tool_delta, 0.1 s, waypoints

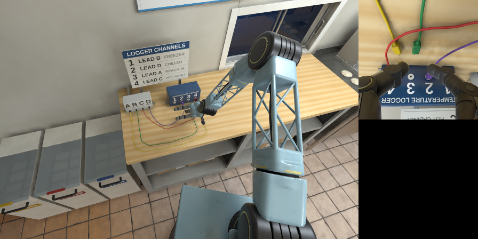R 96 971 770, -23 79 57, -94 -5 -32, 30, tips 0 -28 176, 30 125 157, 0 26 178, -30 122 159. Camera 1041, 0 82 58, 100 0 0

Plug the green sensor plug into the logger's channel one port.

R503498507500499499500t500500500i500500500m500500500r500503497
